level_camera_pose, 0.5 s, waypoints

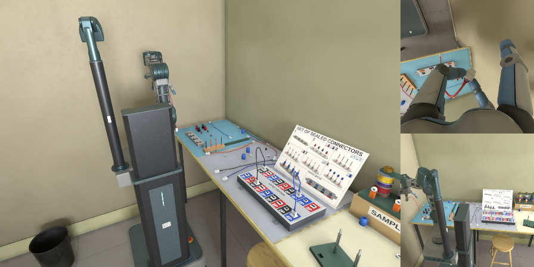R -295 347 1621, 4 95 32, 48 -30 82, 14, tips 0 -16 156, 98 0 156, 0 17 156, -99 0 155. Base. Camera 731, -2 40 92, 100 5 0
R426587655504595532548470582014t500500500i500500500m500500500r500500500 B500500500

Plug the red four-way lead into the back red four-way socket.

R397586637494592539583483552000t500521488m500467478
